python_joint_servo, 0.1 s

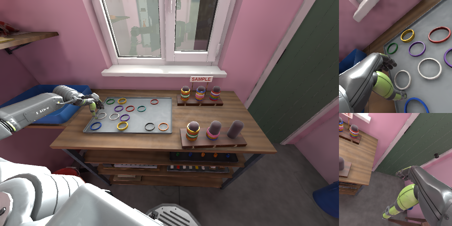R joints 117 70 -74 96 87 -98 26, 450 -383 355, 0 0 -100, 100 0 0, 96, tips 15 -12 123, 21 106 124, 4 106 125, -13 107 122, -28 104 102. L joints 106 98 -114 90 -107 48 -156, 398 628 42, -1 0 -100, -90 -44 1, 74, tips 15 -2 125, 21 -91 126, 4 -91 125, -13 -92 122, -28 -93 108. Torso joints 317. Base. Head 23 43. Camera 97 33 511, 67 28 -68, 39 -92 0
right.servo_j([2.045, 1.213, -1.284, 1.681, 1.526, -1.703, 0.456])
right.gripper.move(0.096)
right.move_thumb(0.015, -0.012, 0.123)
right.move_index(0.021, 0.106, 0.124)
right.move_middle(0.004, 0.106, 0.125)
right.move_ring(-0.013, 0.107, 0.122)
right.move_little(-0.028, 0.104, 0.102)
left.servo_j([1.857, 1.719, -1.987, 1.567, -1.861, 0.841, -2.718])
left.gripper.move(0.074)
left.move_thumb(0.015, -0.002, 0.125)
left.move_index(0.021, -0.091, 0.126)
left.move_middle(0.004, -0.091, 0.125)
left.move_ring(-0.013, -0.092, 0.122)
left.move_little(-0.028, -0.093, 0.108)
torso.move(0.317)
base.move(0.000, 0.000, 0.000)
head.move(0.399, 0.751)

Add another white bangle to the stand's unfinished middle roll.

left.servo_j([1.853, 1.718, -1.990, 1.567, -1.867, 0.834, -2.712])
left.move_index(0.021, -0.092, 0.126)
left.move_middle(0.004, -0.092, 0.125)
left.move_ring(-0.012, -0.092, 0.122)
